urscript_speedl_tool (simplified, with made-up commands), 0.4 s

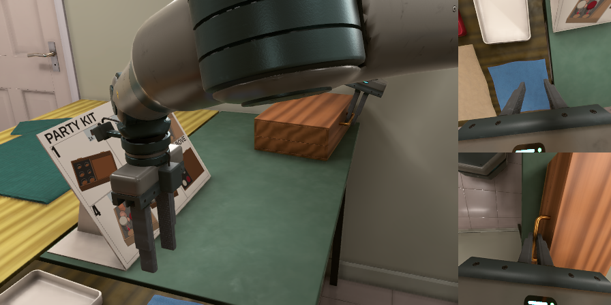R 412 479 1380, -24 96 12, -87 -27 42, 10. L -125 407 551, 0 100 0, 37 0 93, 50. Base. Camera 558, -1 39 92, 100 3 0

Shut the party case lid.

right: speedl(in_tool([0.000, 0.000, 0.000, 0.00, 0.00, 0.00]), a=5)
right: rq_move(204)
left: speedl(in_tool([0.000, 0.000, 0.000, 0.00, 0.00, 0.00]), a=5)
left: rq_move(155)
set_base([0.000, 0.000, 0.000])
